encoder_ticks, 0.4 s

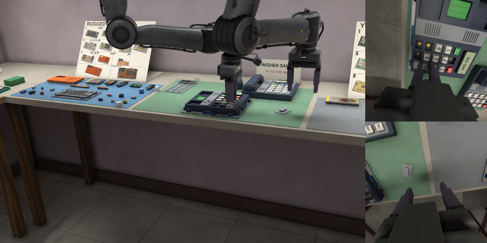R joints -22 -12 25 116 -33 -92 5, 272 -310 101, 0 0 -100, 0 -100 0, 71. L joints 0 2 -61 89 14 -88 137, 248 -71 56, 1 3 -100, 100 -1 1, 19. Torso joints 575. Base. Camera -986 -480 494, 83 41 -38, 42 -91 -6
1800,1907,2333,3373,1668,1004,2109,71,2052,2066,1349,3057,2212,1041,3604,19,575,0,0,2048

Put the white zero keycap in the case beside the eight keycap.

1800,1907,2334,3373,1668,1004,2109,71,1984,2131,1523,3158,2115,1038,3405,26,575,0,0,2048
